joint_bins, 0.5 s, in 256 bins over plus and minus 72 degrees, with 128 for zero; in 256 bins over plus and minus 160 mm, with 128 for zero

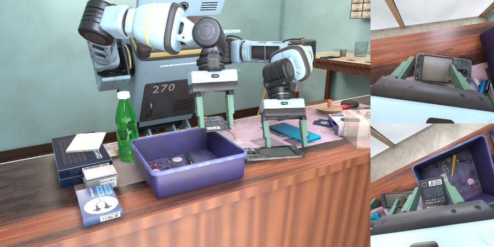R joints 154 16 -118 74 -76 73 64, 665 -122 125, 29 -9 -95, -20 -98 3, 61. L joints 127 29 -95 90 -111 59 42, 675 88 31, 50 -24 -83, -42 -91 1, 87. Torso joints 263. Camera 1304 -478 366, -87 38 -31, 41 91 -4

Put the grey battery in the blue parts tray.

127 136 128 138 110 140 180 129 129 116 127 115 135 139 132 200 128
